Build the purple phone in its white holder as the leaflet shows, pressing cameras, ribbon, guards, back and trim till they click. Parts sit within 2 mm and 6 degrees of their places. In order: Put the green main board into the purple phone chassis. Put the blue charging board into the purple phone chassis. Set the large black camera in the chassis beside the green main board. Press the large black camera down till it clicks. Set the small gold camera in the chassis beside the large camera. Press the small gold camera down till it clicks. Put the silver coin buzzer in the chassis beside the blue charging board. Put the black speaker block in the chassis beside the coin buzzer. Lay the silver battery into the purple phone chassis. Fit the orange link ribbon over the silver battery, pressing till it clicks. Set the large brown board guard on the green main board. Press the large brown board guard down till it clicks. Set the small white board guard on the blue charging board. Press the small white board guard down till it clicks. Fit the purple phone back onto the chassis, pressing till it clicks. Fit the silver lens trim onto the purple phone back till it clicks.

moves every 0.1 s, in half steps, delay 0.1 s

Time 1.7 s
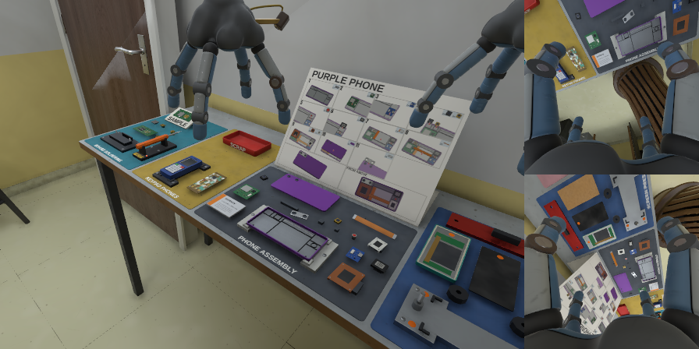C532 R583545354500600500405500530195t500390679i609500679m500609679r391500679e482490334 L481553390500600500595500470195t500610679i610500679m500390679r390500679e380494365

R498498498 L498498498
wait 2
Re503508506 Le503508506
R498496498e503516508 Le503516508
Re506520509 L498496498e504520510
Re506520511 Le504520511
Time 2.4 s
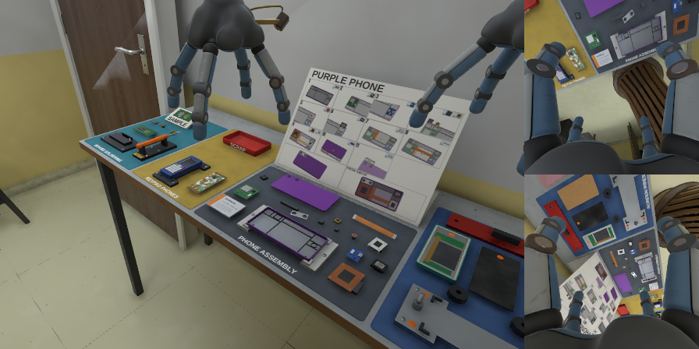C532 R583545354500600500405500530195t500390679i609500679m500609679r391500679e482492335 L481553390500600500595500470195t500610679i610500679m500390679r390500679e380496366

Re506524511 Le504522513
Re506528513 Le505526515
Re509530515 Le505528515
Re509530515 Le507530515
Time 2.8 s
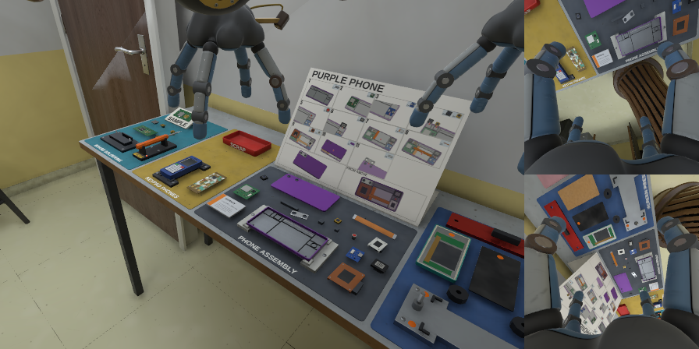C532 R583545354500600500405500530195t500390679i609500679m500609679r391500679e483497337 L481553390500600500595500470195t500610679i610500679m500390679r390500679e380501368

Re509530515 Le507530517
Re511532516 Le509530517
Re511532516 Le509530517
Re511530516 Le509530517
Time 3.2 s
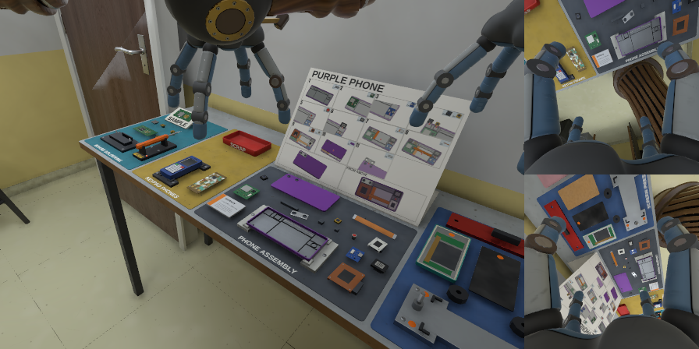C532 R583545354500600500405500530195t500390679i609500679m500609679r391500679e484504339 L481553390500600500595500470195t500610679i610500679m500390679r390500679e381508370

Re510526521 Le509528517
Re506516532 Le509528517
Re501508540 Le509528519
Re501506542 L498500498e508524523
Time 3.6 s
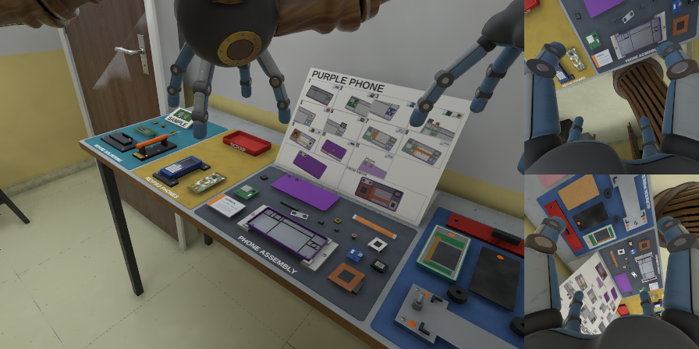C532 R583545354500600500404500530195t500390679i609500679m500609679r391500679e486510344 L481553390500600500595500470195t500610679i610500679m500390679r390500679e383515373

Re503506538 Le504516532
R498500498e502504532 Le502508536
Re501502526 Le500502533
Re501502518 L498500498e500500524
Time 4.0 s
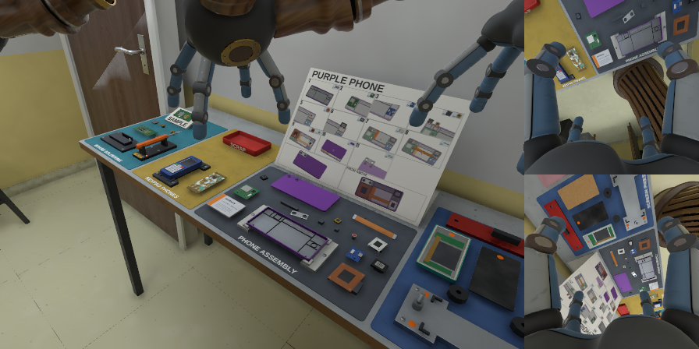C532 R583545354500600500404500530195t500390679i609500679m500609679r391500679e486512352 L481553390500600500595500470195t500610679i610500679m500390679r390500679e384519379

Le501500516
hold
hold
hold
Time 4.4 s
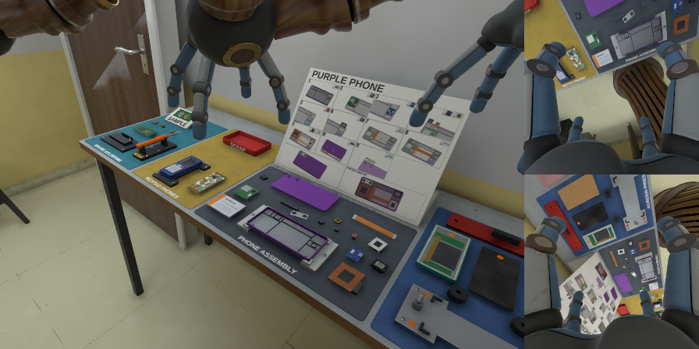C532 R583545354500600500405500530195t500390679i609500679m500609679r391500679e486513354 L481553390500600500595500470195t500610679i610500679m500390679r390500679e384519383

hold
Ri501500500r499500500
Ri508500497r492500497
Ri521500490r479500490
Ri524500487r476500487
Ri522500487r478500487
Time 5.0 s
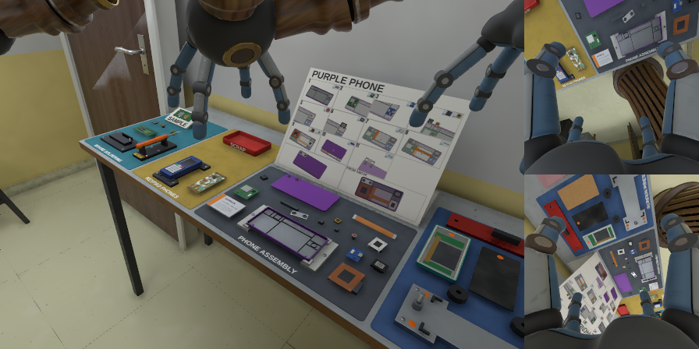C532 R583545354500600500405500530195t500390679i619500675m500609679r381500675e486512354 L481553390500600500595500470195t500610679i610500679m500390679r390500679e384519383

Ri516500489r484500489
Ri511500491r489500491
hold
hold
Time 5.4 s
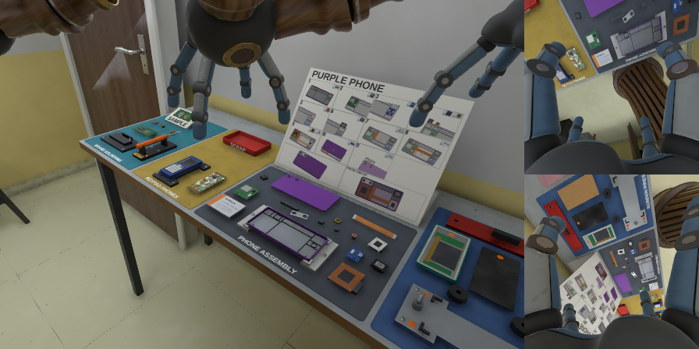C532 R583545354500600500405500530195t500390679i644500660m500609679r356500660e486512354 L481553390500600500595500470195t500610679i610500679m500390679r390500679e384519383

R488504500500506500500t500504500m500496500 L491500506500498500500
R476508502500514500500t500509500m500491500e471488509 L480500514500494500500e483498505
R459514507500524500500t500512500m500489500e444464528 L467498522500490500500e470498505
R441520512500534500500t500510500m500489500e424456528 L457498530500488500500e464498502
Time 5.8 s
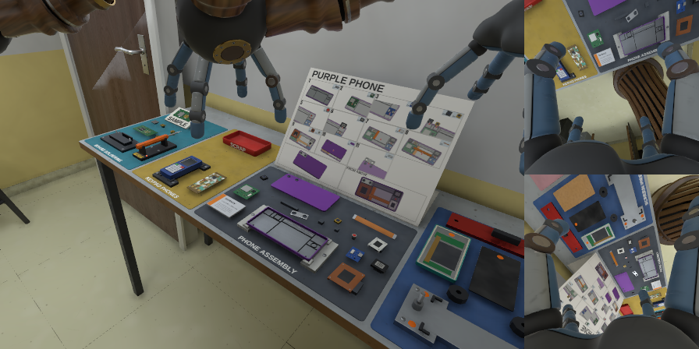C532 R580546355500600500407500537185t500398679i644500660m500602679r356500660e483512355 L478553392500600500596500473195t500610679i610500679m500390679r390500679e382519383

R424528517500546500500t500507500m500489500e408462510 L445500536500484500500e455498500
R412534519500554500500t500505500m500489500e398466498 L438500541500482500500e449498499
R408536518498558500500t500505500m500489500e395460494 L432498542500482500500e444498496
R408538518498558500500t500506500m500489500e397454492 L428498541500480500500e442498494
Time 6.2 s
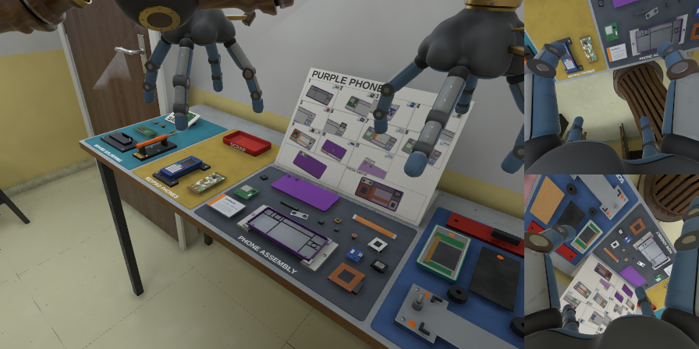C532 R563553359500600501427500568161t500408679i644500660m500588679r356500660e463503357 L466553401500600500599500485195t500610679i610500679m500390679r390500679e372519382

R408538518500558500500t500507500m500489500e403450489 L428498539500478500500e443498490
R408538520500558500500t500508500m500489500e408446486 L425498537500480502500e445498487
R408538520498558502500t500508500m500489500e414442485 L425500533500480502500e445498485
R408538520498558502500t500508500m500489500e422456473 L424500532500480502500e444498483
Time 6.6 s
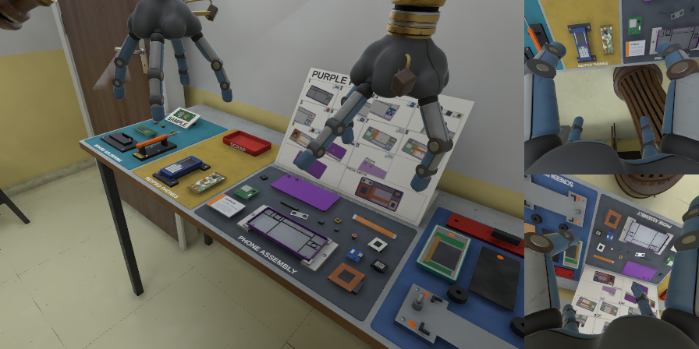C532 R542562363500600500464500593138t500417679i644500660m500574679r356500660e441492354 L450553409501600500600499501195t500610679i610500679m500390679r390500679e359520379

R410538520500558500500t500508500m500488500 L424498528500480502500e446498481
R410538518500558500500t500508500m500488500 L423498522500480502500e447498477
R410538520500558502500t500508500m500488500 L422498520500480500500e447498475
R412538519500558500500t500511500m500487500 L422498518500482500500e448498472
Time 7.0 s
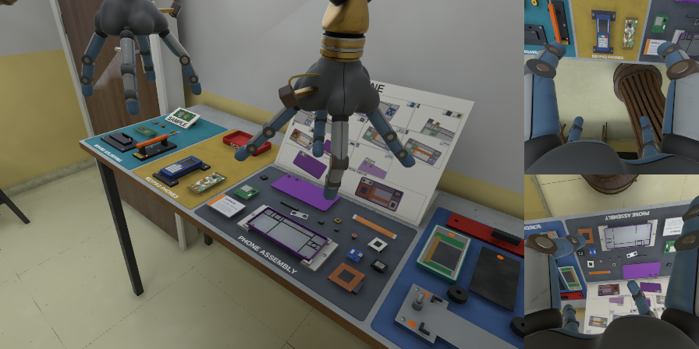C532 R522571368500600500508500600113t500428679i644500660m500560679r356500660e424480348 L432553416501600500599499516195t500610679i610500679m500390679r390500679e346520373

R412538519500556500500t500512500m500487500 L424498515500482502500e454496471
R414536517500554500500t500512500m500487500 L429498512500484502500e458496471
R427532515500548500500t500513500m500494500 L437500509500486502500e465498474
R441526512500540502500t500513499m500494499 L446500505498488502500e472498479
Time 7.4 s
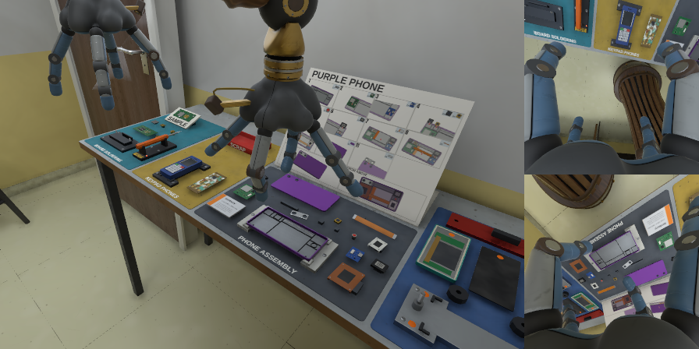C532 R503579372501600500549500587083t500442679i644500660m500545679r356500660e413467344 L415553419501600500596499529195t500610679i610500679m500390679r390500679e335520366

R461516507500528502500t500513500 L462498503498490502500e479498485
R476510504500516500500t500501499i502500498m500496499r498500498 L476498500500494502500e486498490
R488504502t500500499i500500499m500496499r500500499 L489498498e493498495
Rt500505500i502500498m500499500r497500497 Le498498500
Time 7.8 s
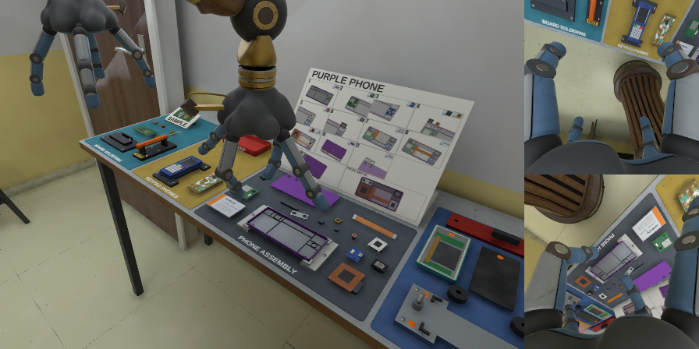C532 R494583375501600500564500577068t500453679i643500660m500540678r357500660e410461343 L407553420500600500594500535195t500610679i610500679m500390679r390500679e330520361

R501498496500500502500t500504500i502500498m500499500r497500498 L502498498500500500500
Ri502500498m500499500r498500498
R502500498t500502500i505500496m500501500r496500496
Rt500502500i504500496m500498500r499500499
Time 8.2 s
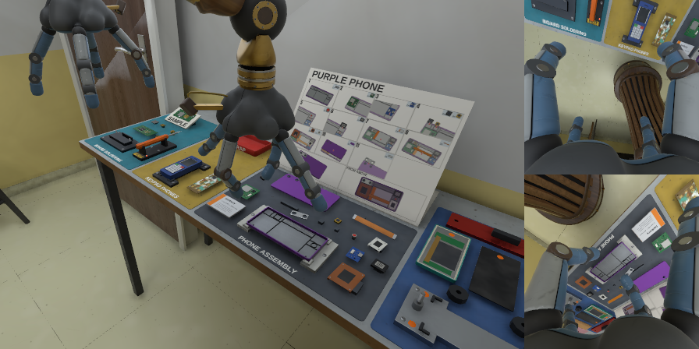C532 R494583374500600500564500577062t500457678i640500663m500539678r357500660e410460343 L407553420500600500594500535195t500610679i610500679m500390679r390500679e330520361

Rt500501501i506500495m500502501r497500498
Rt500501500i504500496m500499500r499500500
R503498495t500501500i505500496m500502500r500500499 L501496496
Ri504500496 L503496495
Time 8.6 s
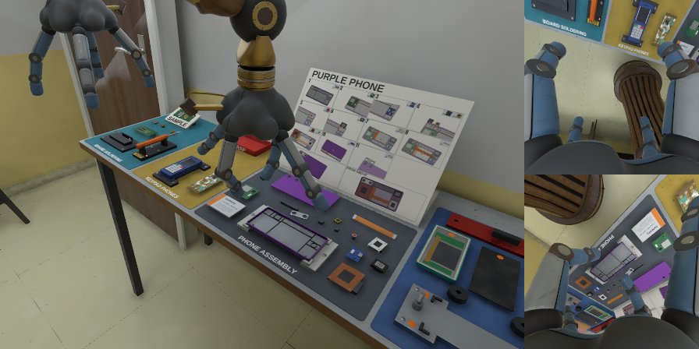C532 R494583374500600500564500577061t500459679i643500661m500539679r355500658e410460343 L407553420500600500594500535195t500610679i610500679m500390679r390500679e330520361

R503498495r499500499
Ri501500499 L501498496
hold
hold
hold
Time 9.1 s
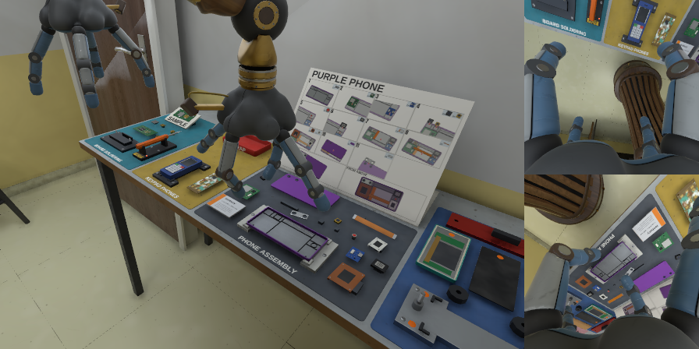C532 R495583374500600500564500577062t500459679i646500658m500541679r354500657e410461343 L407553420500600500594500535195t500610679i610500679m500390679r390500679e330520361

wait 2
R499506508t500505500m500495500
R498516525t500510500m500489500
R496526545t500502499i498500501m500497499r502500502
R495536562t500501500i500500499m500499500r499500500
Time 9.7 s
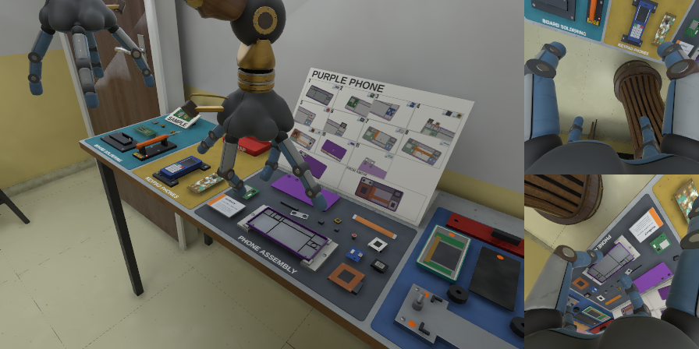C532 R494585378500600500564500577048t500466679i645500658m500534679r354500657e411461344 L407553420500600500594500535195t500610679i610500679m500390679r390500679e330520361

R493542576t500504500i501500499m500496500
R492546585t500502500i500500501m500497500r502500501
R490548585502500500500t500501500i501500500m500499500r501500500
R490548583t500501500m500499500e542528529
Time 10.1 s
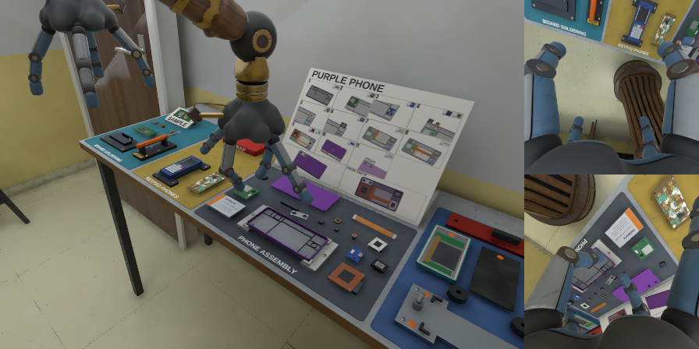C532 R492595396500600499564501577044t500468678i646500658m500532678r357500660e417466349 L407553420500600500594500535195t500610679i610500679m500390679r390500679e330520361

R489544577i498500501m500498499r497500498e544524531
R494538568i500500499m500499500r495500495
R496526547t500501499i499500500m500498499r496500496
R497516529i498500502r501500501
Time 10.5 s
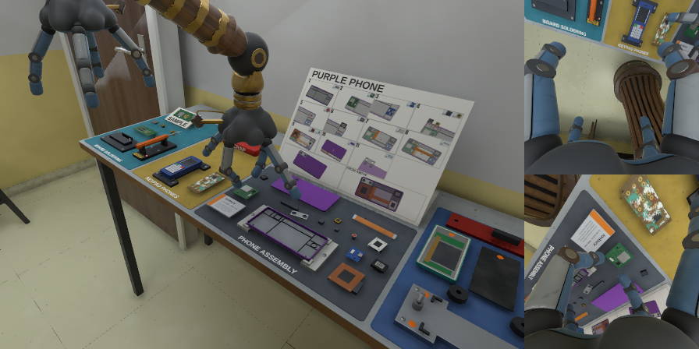C532 R490605412500600499564501577042t500469678i644500658m500531678r357500660e427472355 L407553420500600500594500535195t500610679i610500679m500390679r390500679e330520361

R498506513t500499500i501500499m500501500r498500499
Rt500501500i498500502m500499500r502500502
Ri496500503
Rt500501500i496500503r502500502
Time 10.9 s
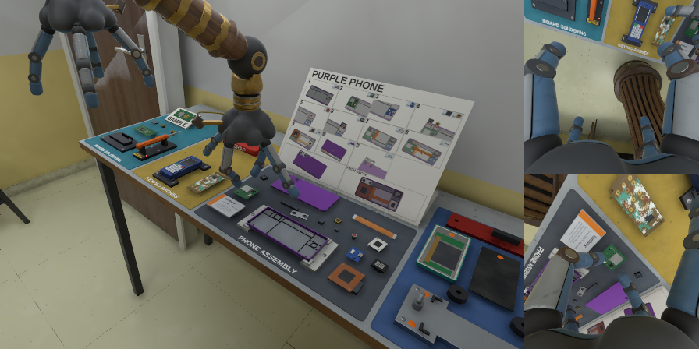C532 R490606415500600500564500577041t500470678i643500659m500530678r357500660e429474356 L407553420500600500594500535195t500610679i610500679m500390679r390500679e330520361

Ri496500503
Ri497500502r501500500
Ri498500502
Rr502500501
Ri498500502r503500503
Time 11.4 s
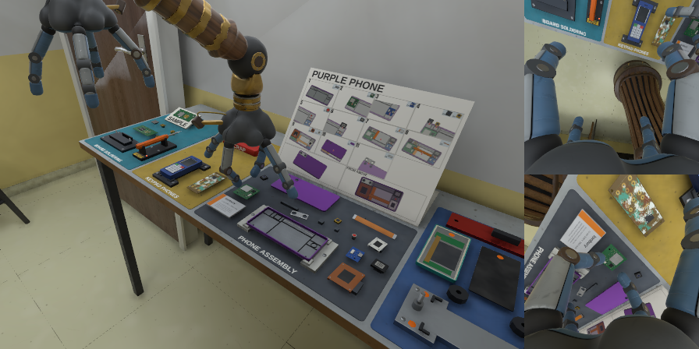C532 R490606415500600500564500577039t500470678i638500663m500529678r360500662e429474356 L407553420500600500594500535195t500610679i610500679m500390679r390500679e330520361

hold
Rr503500502
Rr498500498
Rr498500498
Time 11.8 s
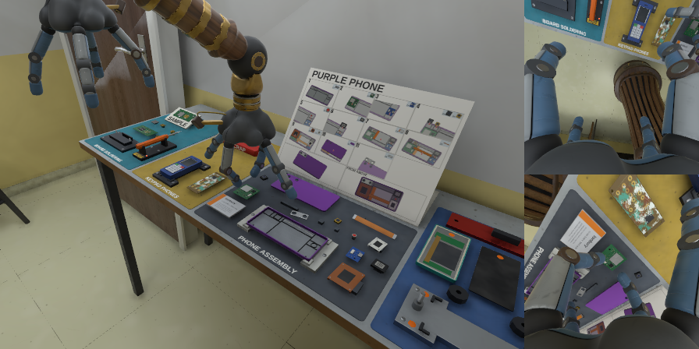C532 R489606415500600500564500577039t500470678i637500665m500529678r363500665e429474356 L407553420500600500594500535195t500610679i610500679m500390679r390500679e330520361

R502502498r501500500
R502514498
R504526497
R504528497502502500500
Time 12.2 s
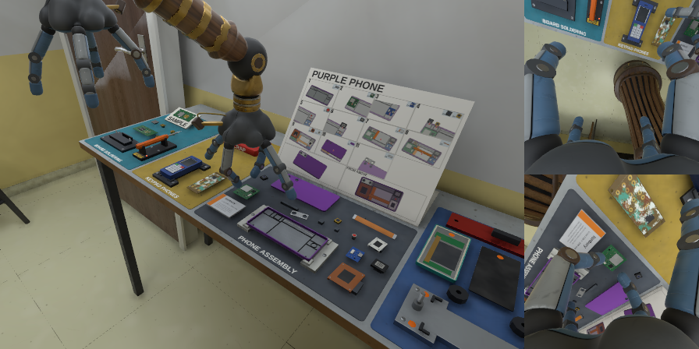C532 R489608415500600500564500577039t500470678i636500665m500529678r364500665e429475356 L407553420500600500594500535195t500610679i610500679m500390679r390500679e330520361

R502524498
R502520498
R502516498e516510507
R502508498
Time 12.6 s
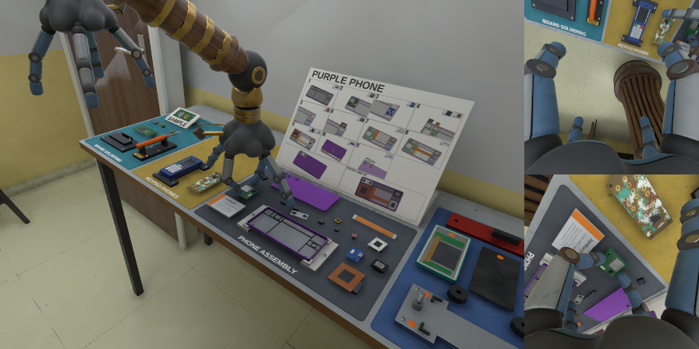C532 R490614415500600500565499576039t500470678i636500665m500529678r364500665e432479356 L407553420500600500594500535195t500610679i610500679m500390679r390500679e330520361

hold
R502502498
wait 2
R502500498r499500500
R502498498i501500500
hold
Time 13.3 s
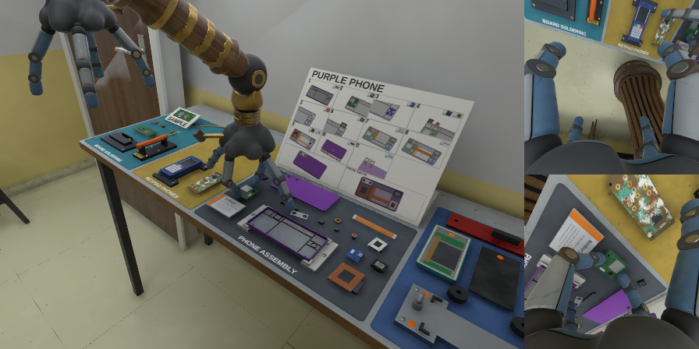C532 R490615415500600501565499576039t500470678i636500665m500529677r363500665e432479356 L407553420500600500594500535195t500610679i610500679m500390679r390500679e330520361

hold
Ri503500497r500500499
Rr499500499
hold
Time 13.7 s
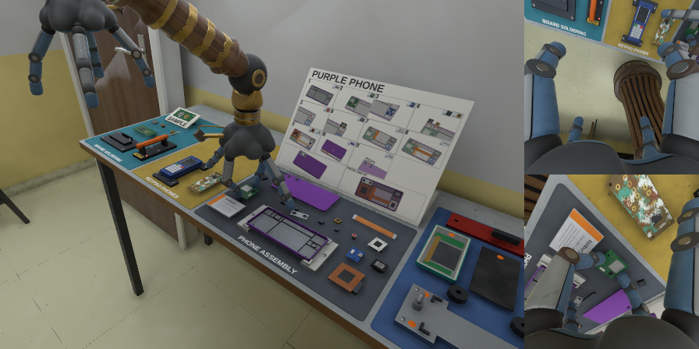C532 R490614415500600501565499576039t500470678i638500665m500529678r363500665e432479356 L407553420500600500594500535195t500610679i610500679m500390679r390500679e330520361

hold
R502498498
R502496498r501500501
Ri505500496
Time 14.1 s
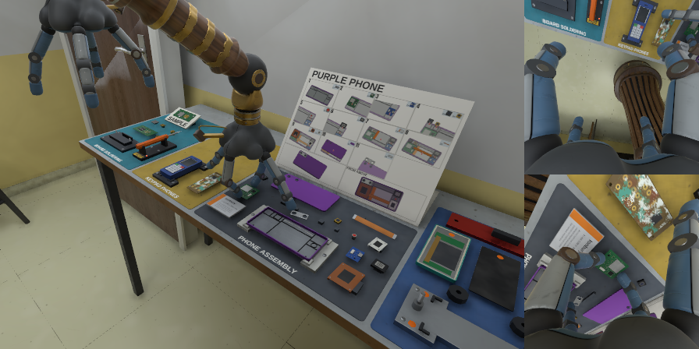C532 R490614415500600501565499576039t500470678i636500666m500529678r362500664e432479356 L407553420500600500594500535195t500610679i610500679m500390679r390500679e330520361

hold
hold
Rt500501501i509500492m500500501r492500493
Rt500503501i508500493m500498501
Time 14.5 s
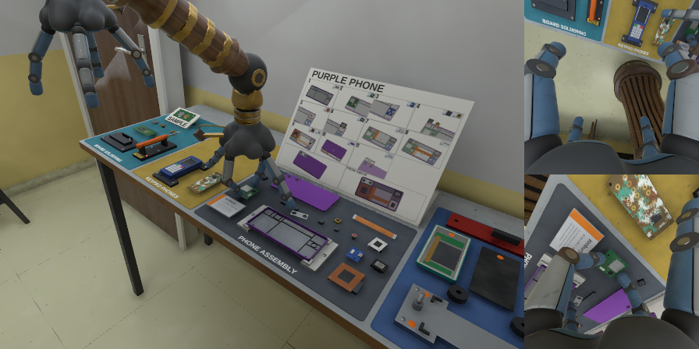C532 R490614415500600501565499576039t500470678i638500664m500529678r362500664e432479356 L407553420500600500594500535195t500610679i610500679m500390679r390500679e330520361

Rt500504501m500497501
Rt500497500m500503500
Rt500494500i504500496r499500499
Rt500493500
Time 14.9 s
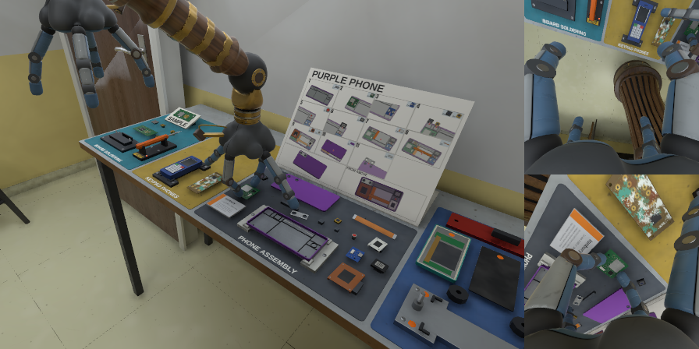C532 R490614415500600501565499576039t500471679i643500660m500529679r355500658e432479356 L407553420500600500594500535195t500610679i610500679m500390679r390500679e330520361

Rt500498500
R502496498t500501500i504500496
R501482496
R499468496
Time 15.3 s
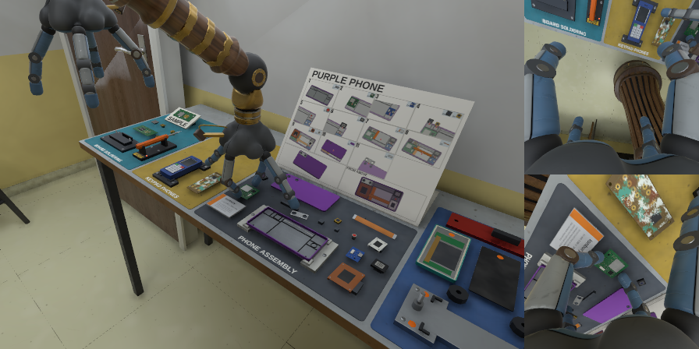C532 R490614415500600501565499576045t500468679i643500660m500532679r354500657e432479356 L407553420500600500594500535195t500610679i610500679m500390679r390500679e330520361

R500462498
R500464498
R502480498
R502494498
